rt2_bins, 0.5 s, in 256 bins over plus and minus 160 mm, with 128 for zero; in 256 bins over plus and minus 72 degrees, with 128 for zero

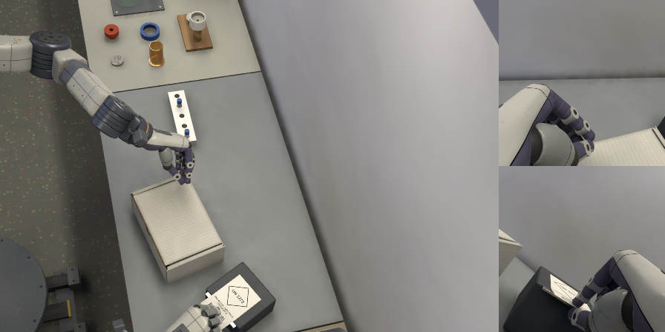R 647 -399 84, 68 32 -66, 60 29 75, 0, tips 15 38 124, 16 54 126, 6 44 68, -10 41 61, -21 40 55. L 642 -105 178, 16 -55 -82, -96 -28 0, 0, tips 15 -41 124, 21 -51 126, 4 -50 125, -12 -51 122, -28 -53 109. Camera 488 -866 1503, 20 49 -85, 97 -25 8

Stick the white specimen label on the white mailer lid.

0 119 123 166 128 128 128 255 128 128 128 128 128 128 128 129 128 128 128 128 128 128 128 128 128 128 128 128 128 255 128 128 128 128 128 128 128 128 128 128 128 128 128 128 128
